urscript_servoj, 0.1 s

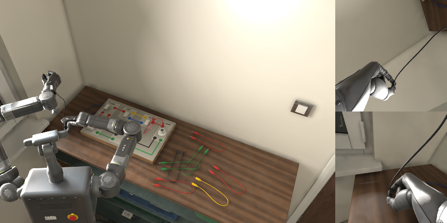R joints 102 22 -92 94 72 -44 66, 549 93 873, -15 45 -88, 91 40 5, 0, tips 13 38 123, 16 58 125, 6 44 70, -10 40 62, -21 40 56. L joints 151 23 -103 98 51 -79 0, 588 118 1268, 70 71 -8, -71 70 0, 1, tips 12 -34 124, 16 -57 126, 7 -45 65, -10 -42 58, -21 -41 53. Torso joints 168. Base. Camera -694 -438 2364, 68 -5 -74, -6 -100 2
servoj([1.7755, 0.3921, -1.6069, 1.6465, 1.2587, -0.7593, 1.1433]) # right
rq_move(255) # right
set_thumb([0.013, 0.038, 0.123]) # right
set_index([0.016, 0.058, 0.125]) # right
set_middle([0.006, 0.044, 0.070]) # right
set_ring([-0.010, 0.040, 0.062]) # right
set_little([-0.021, 0.040, 0.056]) # right
servoj([2.6393, 0.4040, -1.8041, 1.7190, 0.8846, -1.3825, -0.0057]) # left
rq_move(251) # left
set_thumb([0.012, -0.034, 0.124]) # left
set_index([0.016, -0.057, 0.126]) # left
set_middle([0.007, -0.045, 0.065]) # left
set_ring([-0.010, -0.042, 0.058]) # left
set_little([-0.021, -0.041, 0.053]) # left
set_torso([0.168])
set_base([0.000, 0.000, 0.0000])

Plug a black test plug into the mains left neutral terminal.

set_thumb([0.018, 0.049, 0.120]) # right
set_index([0.018, 0.046, 0.121]) # right
set_middle([0.006, 0.044, 0.067]) # right
set_ring([-0.010, 0.040, 0.059]) # right
set_little([-0.021, 0.040, 0.054]) # right
rq_move(255) # left
set_thumb([0.014, -0.043, 0.122]) # left
set_index([0.017, -0.047, 0.123]) # left
set_middle([0.007, -0.045, 0.064]) # left
set_little([-0.022, -0.041, 0.052]) # left
set_base([0.000, 0.000, 0.0001])
